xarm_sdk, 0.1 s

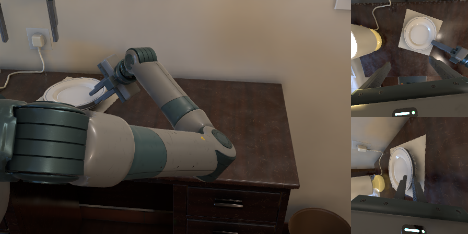R 713 -112 56, 36 63 -69, -35 -60 -72, 18. L 669 42 266, 0 0 -100, 12 -99 0, 128. Camera -410 -477 778, 82 9 -57, 11 -99 0
right.set_servo_cartesian([712.9, -112.4, 55.5, -133.6, 0.1, -30.0])
right.set_gripper_position(121)
left.set_servo_cartesian([669.3, 42.3, 265.9, 179.9, -0.1, 7.1])
left.set_gripper_position(850)

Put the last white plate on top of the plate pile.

right.set_servo_cartesian([695.9, -140.8, 92.9, -132.9, 0.2, -30.0])
right.set_gripper_position(120)
left.set_servo_cartesian([669.2, 42.5, 266.0, 180.0, -0.1, 7.1])
